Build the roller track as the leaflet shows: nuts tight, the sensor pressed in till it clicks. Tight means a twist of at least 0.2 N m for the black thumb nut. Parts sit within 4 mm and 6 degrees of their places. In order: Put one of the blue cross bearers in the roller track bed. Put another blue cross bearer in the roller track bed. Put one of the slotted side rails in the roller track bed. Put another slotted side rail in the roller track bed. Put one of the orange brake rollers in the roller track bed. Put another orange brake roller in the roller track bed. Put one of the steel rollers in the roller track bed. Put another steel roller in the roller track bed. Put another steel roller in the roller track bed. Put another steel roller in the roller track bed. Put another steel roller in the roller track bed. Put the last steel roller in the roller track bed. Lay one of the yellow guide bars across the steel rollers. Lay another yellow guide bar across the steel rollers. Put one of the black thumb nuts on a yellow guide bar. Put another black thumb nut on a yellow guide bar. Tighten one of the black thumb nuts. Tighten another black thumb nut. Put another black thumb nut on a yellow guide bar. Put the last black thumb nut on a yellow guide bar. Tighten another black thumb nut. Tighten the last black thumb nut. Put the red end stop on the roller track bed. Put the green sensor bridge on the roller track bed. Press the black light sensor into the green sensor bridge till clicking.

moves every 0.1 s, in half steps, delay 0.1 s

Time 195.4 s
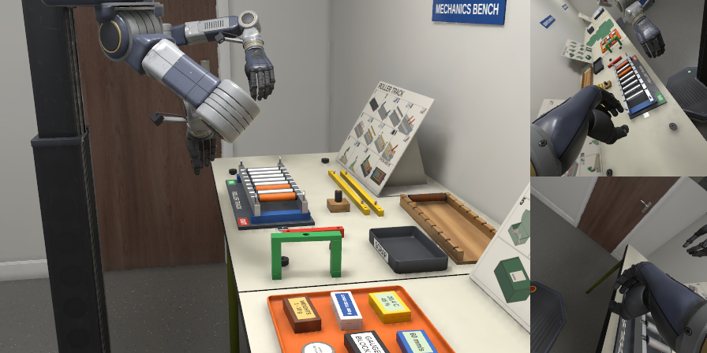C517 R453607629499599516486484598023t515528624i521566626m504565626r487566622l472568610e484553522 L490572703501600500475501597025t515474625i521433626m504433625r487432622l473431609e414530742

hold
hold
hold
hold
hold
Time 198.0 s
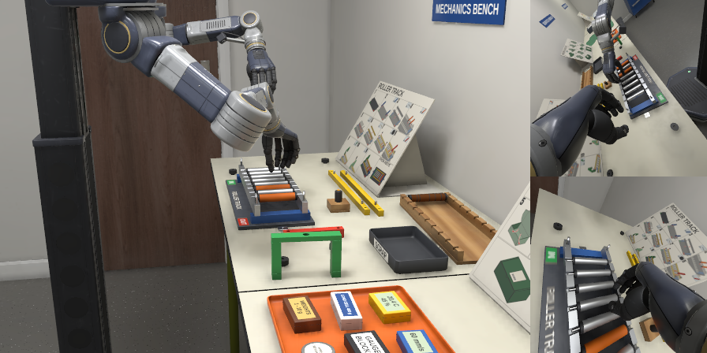C517 R510609639499600507556495583024t515527624i521566626m504566626r487567622l472568610e489559535 L491572702500600500475500597025t515474625i521433626m504433625r487432622l473431609e413530742

R594500515497536500500e521500549
R595502517497536500500e524494552
R594502515497536500500e525490557
R594502515497536500500e524488559
R592502514497536500500e523484565
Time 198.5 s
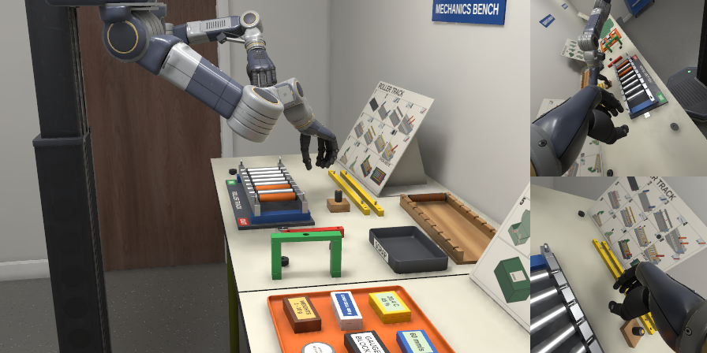C517 R537610644499600504581499558024t515527624i521566626m504566626r487567622l472568610e495557550 L491572702500600500475500597025t515474625i521433626m504433625r487432622l473431609e413530742

R587506513496534498500e519484566
R582512514496530498500e516484568
R574520512496528498500e511486569
R566524511498526497500e506488568
R550534507499520498500
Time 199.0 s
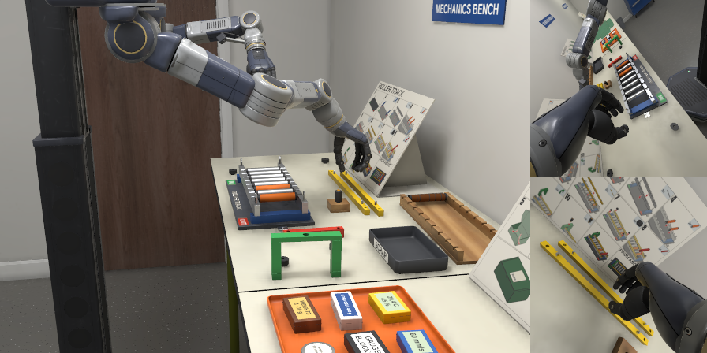C517 R559615648499600500595501532024t515527624i521566626m504566626r487567622l472568610e499553568 L491572702500600500475500597025t515474625i521433626m504433625r487432622l473431609e413530742

R535540504499512498500
R517540500500506497500
R504532499500502497500
R499518498
hold
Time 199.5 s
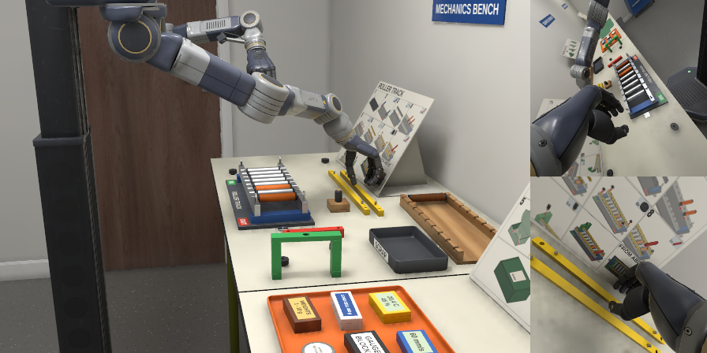C517 R564624649500600500596500526024t515527624i521566626m504566626r487567622l472568610e497555576 L491572702500600500475500597025t515474625i521433626m504433625r487432622l473431609e413530742

hold
hold
hold
R498508497t500505500i500494500m500494500r500494500l500494500
R498518497
R498522497t500505500i500494500m500494500r500494500l500494500
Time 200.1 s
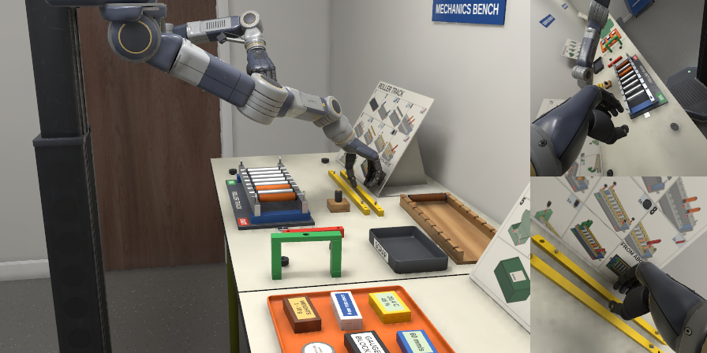C517 R564627649500600500596500526017t515530624i521562626m504562626r487563622l472564610e496556577 L491572702500600500475500597025t515474625i521433626m504433625r487432622l473431609e413530742

R499518498t500505500i500493500m500494500r500494500l500494500
Rt499500500i500494500m500494500r500494500l500494500
Ri500499499m500494499r500494500l500494500
R498500497m500493500r500494500l500494499
Rt501510498i499494498m500499499r500493500l500494500
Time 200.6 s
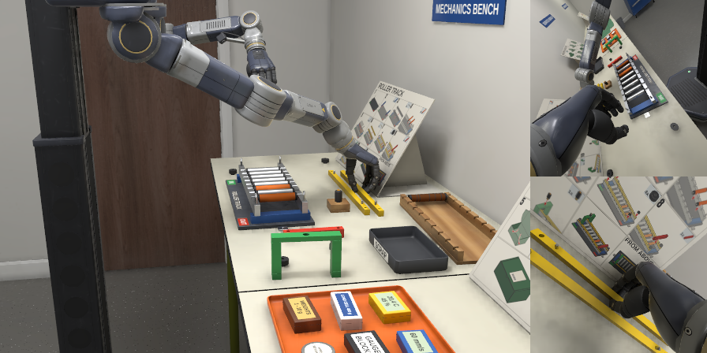C517 R564629649500600500596500527012t515530625i521558625m503555626r487554622l472555610e496557578 L491572702500600500475500597025t515474625i521433626m504433625r487432622l473431609e413530742

Rt502517495i499490497m501498498
Rt502522493i499488497m501498497r501496498
Rm501496498r501496498
hold
R498496497t502519494
R496482498
